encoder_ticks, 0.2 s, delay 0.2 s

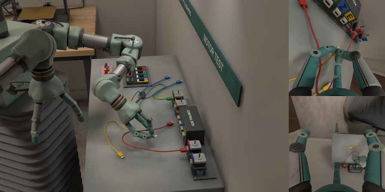R joints 113 51 -78 117 -116 139 109, 381 -245 296, 0 0 -100, 0 100 0, 142, tips 0 -82 147, 71 41 147, -71 41 147. L joints 80 25 -99 118 61 -109 -46, 567 73 64, 76 1 -65, 65 2 76, 4, tips 0 2 144, 13 -5 146, -14 -5 146. Torso joints 365. Base. Camera 925 -912 914, -30 78 -55, 93 36 -1
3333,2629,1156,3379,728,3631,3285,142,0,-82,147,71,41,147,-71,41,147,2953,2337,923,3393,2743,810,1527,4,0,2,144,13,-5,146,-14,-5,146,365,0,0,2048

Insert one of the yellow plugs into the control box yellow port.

3332,2629,1156,3379,728,3631,3285,142,0,-82,147,71,41,147,-71,41,147,2959,2251,938,3229,2875,674,1692,0,0,-5,141,-1,0,139,0,0,139,365,0,0,2048
